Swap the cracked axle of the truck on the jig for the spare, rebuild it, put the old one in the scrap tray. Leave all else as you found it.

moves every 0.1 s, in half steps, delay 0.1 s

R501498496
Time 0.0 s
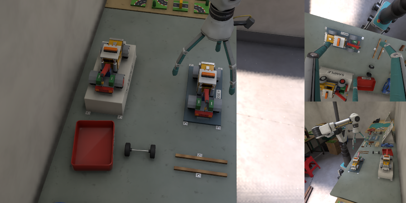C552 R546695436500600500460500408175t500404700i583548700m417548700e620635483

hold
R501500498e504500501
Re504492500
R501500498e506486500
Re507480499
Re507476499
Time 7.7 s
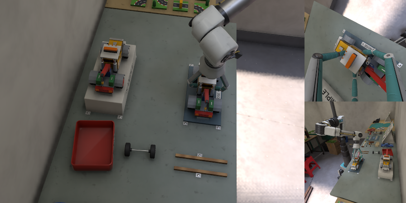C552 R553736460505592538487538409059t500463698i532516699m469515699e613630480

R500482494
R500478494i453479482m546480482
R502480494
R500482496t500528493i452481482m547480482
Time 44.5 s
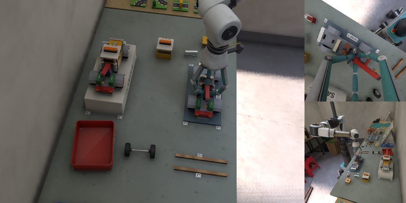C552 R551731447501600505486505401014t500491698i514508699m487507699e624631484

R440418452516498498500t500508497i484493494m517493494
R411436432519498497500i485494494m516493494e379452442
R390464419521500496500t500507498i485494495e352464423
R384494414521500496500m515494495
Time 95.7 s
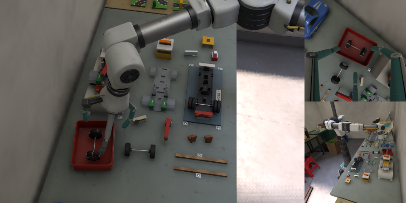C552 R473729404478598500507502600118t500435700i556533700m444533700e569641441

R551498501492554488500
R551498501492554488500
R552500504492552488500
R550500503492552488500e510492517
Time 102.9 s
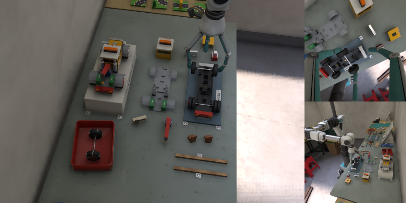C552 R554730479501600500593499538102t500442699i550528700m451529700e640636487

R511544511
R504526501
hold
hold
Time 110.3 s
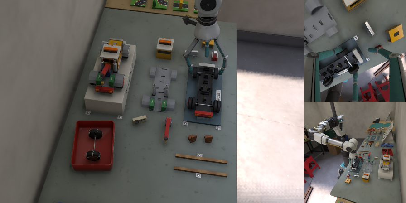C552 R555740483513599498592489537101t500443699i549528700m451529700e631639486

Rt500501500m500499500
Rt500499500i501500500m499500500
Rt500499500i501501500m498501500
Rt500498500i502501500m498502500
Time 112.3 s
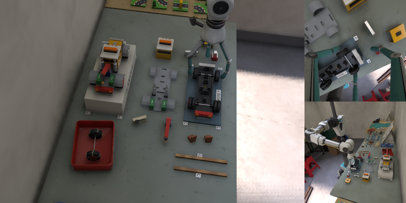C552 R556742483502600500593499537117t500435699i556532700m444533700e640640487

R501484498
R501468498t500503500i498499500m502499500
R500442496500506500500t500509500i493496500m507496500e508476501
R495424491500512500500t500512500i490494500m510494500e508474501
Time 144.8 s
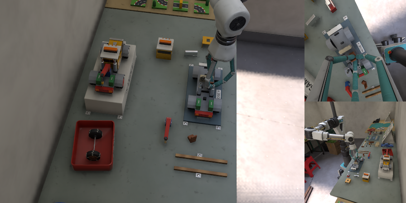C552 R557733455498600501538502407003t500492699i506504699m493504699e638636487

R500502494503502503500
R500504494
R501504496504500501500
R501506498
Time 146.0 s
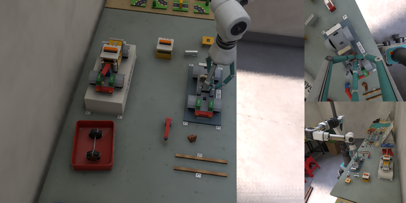C552 R557736455497600503537504407003t500492699i506504699m493504699e637636487

R502506501i489493496
R501514503
R502520505
R501526507
R503530510
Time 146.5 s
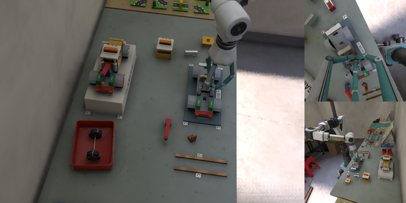C552 R557736455497600503537504407003t500493698i506504699m493505699e637637487

R503536510t500509497i488492494m513492494
R503534508
R504534506
hold
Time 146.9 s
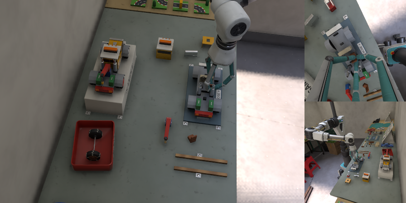C552 R557737456496600503537505407003t500495696i507506698m494508698e637637487

hold
R504520500
R503510497
R503500493
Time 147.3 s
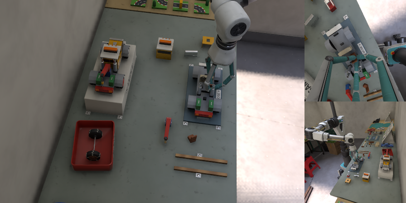C552 R557737456496600503537505407003t500496696i507506698m494508698e637637487

R504490491
R504490491
Ri488492496m512490495
hold
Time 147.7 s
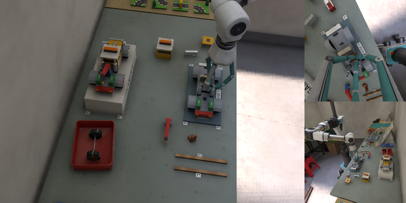C552 R557737456497600503537504407003t500493698i506504698m493506699e637637487

hold
Rt500511496i489494495m513492494
R500494496
Rt500508497i492496496m509494496
Rt500503499i497498499m503498499
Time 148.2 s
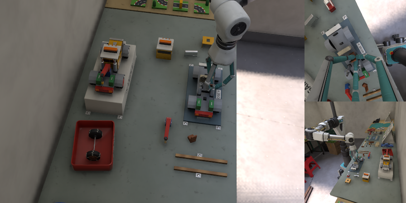C552 R557736455497600503537504407003t500492698i506504699m494506699e637637487

Rt500499500i501500500m499500500
Rt500499500m499500500
Rt500498500i501501500m498501500
Rt500498500i502501500m498501500
Rt500495500i505503500m495503500
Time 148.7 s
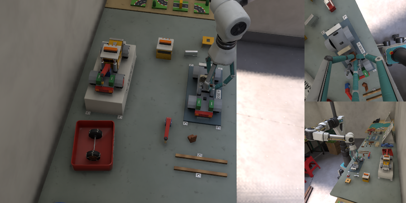C552 R557736455497600503537504407008t500489699i508505700m492506699e637637487

Rt500494500i505503500m495502500
Rt500496501
Ri502501500
R501496498m499500500
R501486498
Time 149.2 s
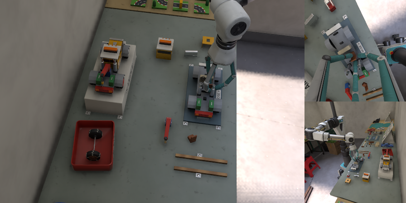C552 R557736455497600503537504407020t500483699i514508700m487509699e637637487

R501470496
R499440491500504500500
R496414483498510499500
R483404456498518499500e484468496
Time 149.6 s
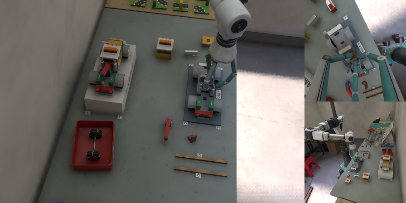C552 R557733455497600503537504407020t500484700i514508700m486509699e638636487

R472410426498522499500e456466491
R459436397498524499500e426468481
R454460380498526499500e405476474
R450480372499528497500e392484469
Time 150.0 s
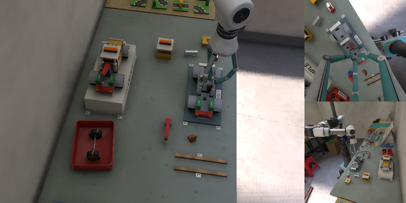C552 R554719446497600502527503404020t500484700i514508700m486509699e632631486

R448492367496528499500e386490462
R448508367496528499500e383498453
R450528372496528499500e390510451
R458558390498526499500e404524455
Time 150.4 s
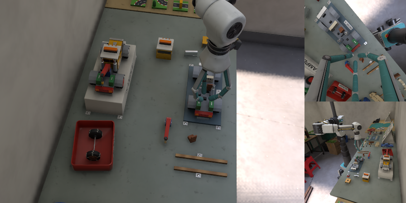C552 R546717427499600502513502401020t500484700i514508700m486509699e614628480

R467582411498526499500
R479592440498524499500
R487588462498520499500
R495570481497514501500
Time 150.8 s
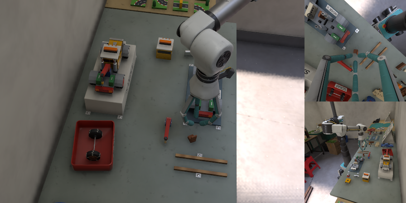C552 R539728412500600501499501400020t500484700i514508700m486509699e599632473

R499550491497510501500
R500528496
R501514498
hold
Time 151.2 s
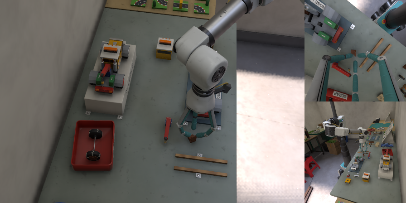C552 R539738410500600500492500400020t500484700i514508700m486509699e597638471

hold
hold
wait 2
R501506496
R503514499
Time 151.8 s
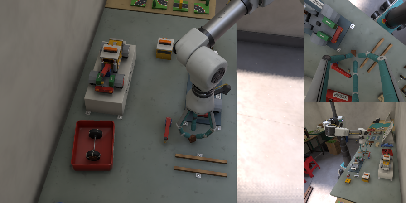C552 R539738410500600499491499400020t500484700i514508700m486509699e597638471

R503528499
R503536499
R501536496
R501528496
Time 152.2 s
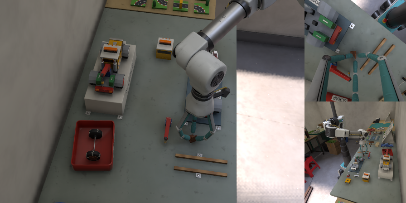C552 R539743410500600499491499400020t500484700i514508700m486509699e597640471

R501516496502500501500
hold
R501502498
Rt500503500i497499500m502498500
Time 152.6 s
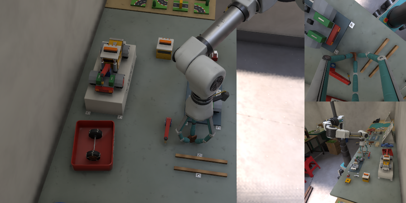C552 R539746410500600500491500400020t500484700i514508700m486509699e596642471

Rt500505500i496498500m504497500
Rt500505500i496498500
Rt500505500i496497500m504498500
Rt500505500i496497500m504498500
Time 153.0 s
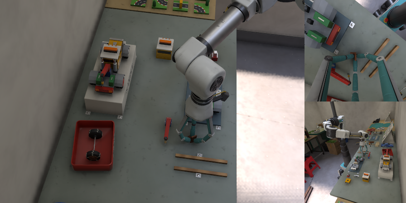C552 R539746410500600500491500400011t500489700i510506700m490506699e596642471

Rt500505500i496497500m504498500
Rt500502499i498499499m501499499
Rt500505497i492496496m506496497
Rt500509496i487492494m512493495
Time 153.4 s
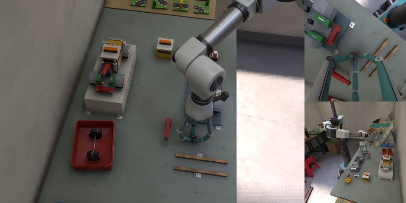C552 R539746410500600500491500400007t500491700i509505700m491505700e596642471

Rt500511496i486491494m514492494
hold
Rm512493495
hold
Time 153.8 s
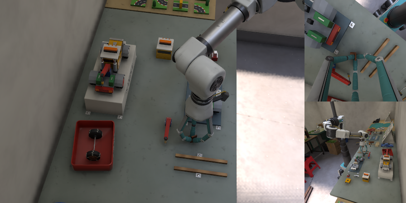C552 R539746410500600500491500400004t500492699i507505699m493504699e596642471

hold
R501484498
R501468498500502500500
R501436498500508500500e510468506
R502410501501516498500e515452510
R503382508501522498500e523442513
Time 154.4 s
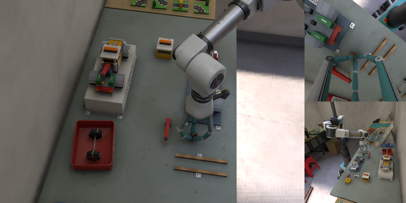C552 R539742410500600500490500400004t500492699i507505699m493504699e597640471

R505372519501526498500e532436517
R511378543501528498500i488490494m512494495
R517396570501528498500
R521428597501528498500
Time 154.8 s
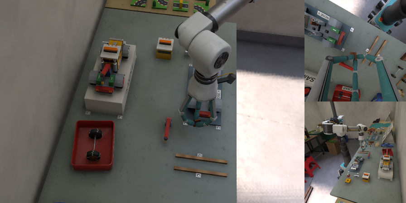C552 R539724413500600500478500402004t500492699i507505699m493504699e601631473

R525460620501530498500
R529482632501530498500
R529494637503530499500
R531504638503528499500
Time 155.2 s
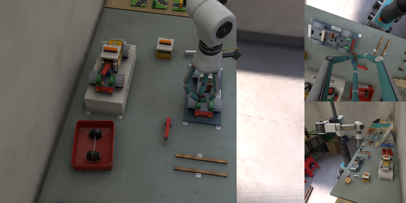C552 R543716430501600500463501407004t500492699i508504699m493504699e614628480

R529514632503528499500e581512529
R523540609503528499500e559516520
R518564578503526499500
R510578545503518499500
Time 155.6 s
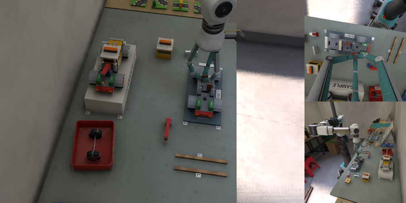C552 R547718450502600500449501414004t500492699i508504699m493504699e626630484

R504576521502512501500
R504562506
R503544499
R501526498
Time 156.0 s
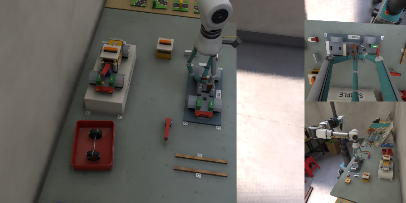C552 R548730456502600501442502418004t500492699i508504699m493504699e628634485

hold
hold
hold
hold
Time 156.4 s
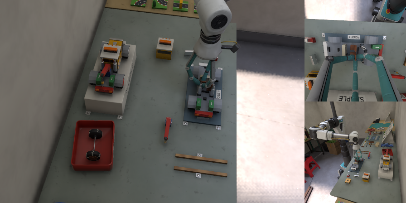C552 R548733457502600501442502419004t500492699i508504699m493504699e627636485

R501498498501504498500
R501500498501508498500
R501502498501508498500
R501504496
R501506496
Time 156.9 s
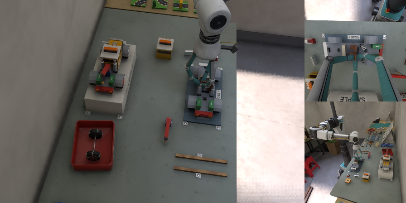C552 R548734457503600501440503420004t500492699i508504699m493504699e627636485

R501506496
R501506498
R501506498
Ri487490494m511492495
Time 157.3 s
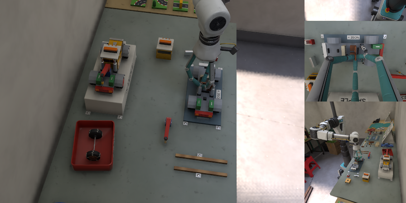C552 R548735457503600501439503421004t500492699i508504699m493504699e626636485

hold
hold
hold
R501506498
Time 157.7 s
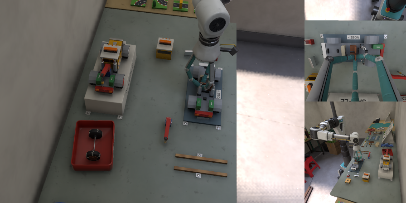C552 R548736457503600501439503421004t500492699i507504699m493504699e626636485

R502512501
R503518503
R504524506
R503530508
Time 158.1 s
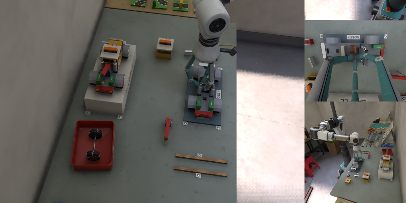C552 R548736457502600501439502421004t500493698i507505699m493504698e626637485

R503534510
R503534510i487491494m512492495
R503534508
hold
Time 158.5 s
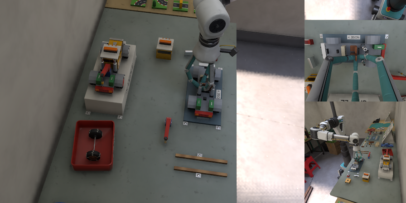C552 R548737457502600501439502421003t500495697i507507699m493505698e626638485

hold
hold
R501520503
R501510498
R500498496
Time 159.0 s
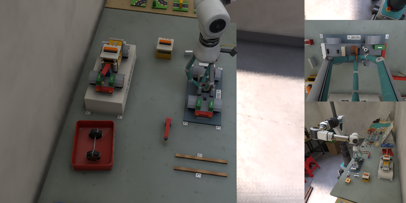C552 R548737457502600501439502421003t500495696i507508699m493506698e626638485

R500490494
R500488494
hold
Rt500509497i487491495m511493496
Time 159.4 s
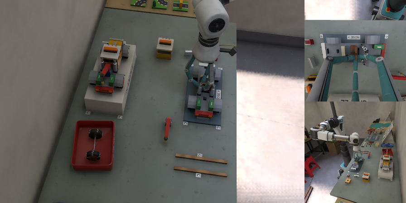C552 R548737457503600501439503421003t500494698i507506699m494505698e626637485

R502492494
hold
hold
Rt500505498i494496497m506497497
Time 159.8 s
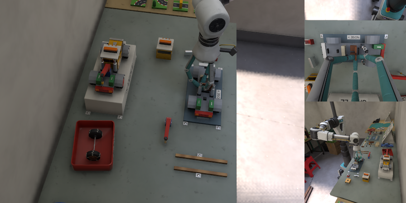C552 R548736457503600501439503421003t500493698i507506699m493504699e626637485

Rt500501500i501500500m501500500
Rt500499500i501501500m499501500
Rt500499500i502501500m499501500
Rt500498500i502501500m498501500
Rt500498500i503502500m498501500
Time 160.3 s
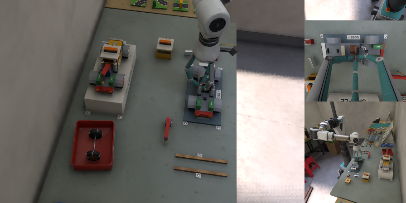C552 R548736457503600501439503421008t500491699i508507699m491506699e626637485

Rt500494500i505502500m495502500
Rm496502500
Ri503500500
Rm499501500
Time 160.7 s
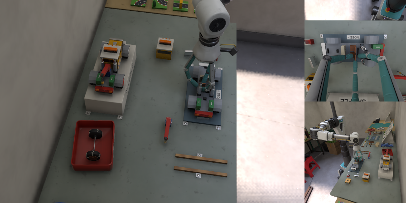C552 R548736457503600501439503421019t500485699i514509700m487508699e626637485

R501490498m499500500
R501476498
R500448496503496499500t500494501i505503500m495503500e506474500
R497416490506490500500
R484396474509482499500t500495500i504502500
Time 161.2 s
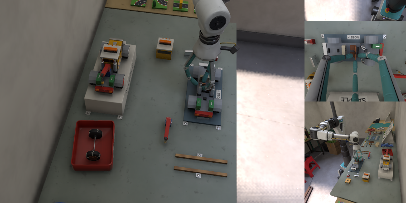C552 R548733457503600501439503421022t500483699i515509700m485509699e627636485

R464392451514474497500
R442414425515470495500
R421444401517468496500
R410472386517466494500e365472435
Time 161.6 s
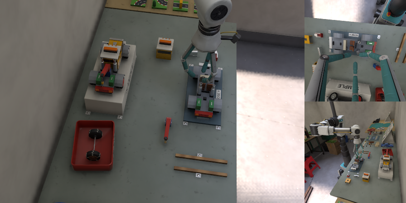C552 R544718452503600508449508414031t500478699i519511700m481511700e621628483

R403488377517466494500e355480420
R406510380516466493500e357494410
R416542393516466493500e373510410
R435570415516468493500
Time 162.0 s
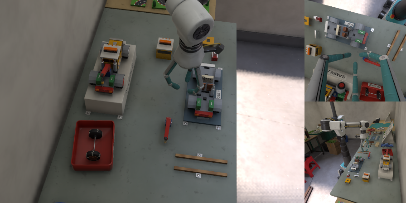C552 R529715435504598517465517408031t500478699i519511700m481511700e598625471

R459588442513472494500
R477582467510478496500
R492568484508484497500
R499544493
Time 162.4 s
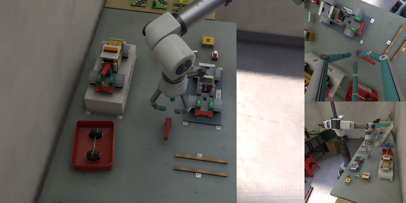C552 R521727425505597525481525405031t500478699i519511700m481511700e584629460

R500524496502494501500
hold
hold
hold
